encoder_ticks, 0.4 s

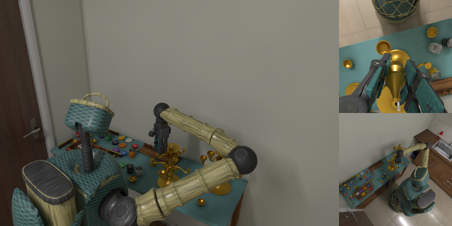R joints 122 37 91 125 -57 -92 -71, 479 -25 297, -1 0 -100, 33 94 0, 26. Torso joints 516. Camera -463 -869 1174, 68 57 -46, 66 -75 4
3431,2467,3086,3473,1396,1005,1237,26,516

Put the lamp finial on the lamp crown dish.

3356,2486,3158,3418,1356,922,735,0,517
